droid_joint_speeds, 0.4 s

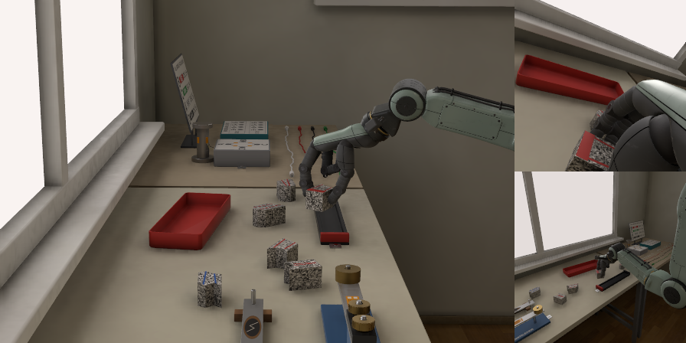R joints 32 -7 110 -11 -57 28, 502 -270 100, 24 -3 -97, 56 -81 17, 35, tips 19 27 148, 31 81 150, 8 82 149, -13 52 67. Torso joints 749. Base. Camera 1181 1309 544, -31 -92 -23, -95 32 1

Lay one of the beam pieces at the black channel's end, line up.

[0.49, -0.01, -0.06, 1.14, -0.02, -1.50, 0.82, 0.004, 0.002, -0.001, 0.000, 0.000, 0.000, 0.000, 0.000, 0.000, 0.000, 0.000, 0.000, 0.000, 0.000, 0.000, 0.000]
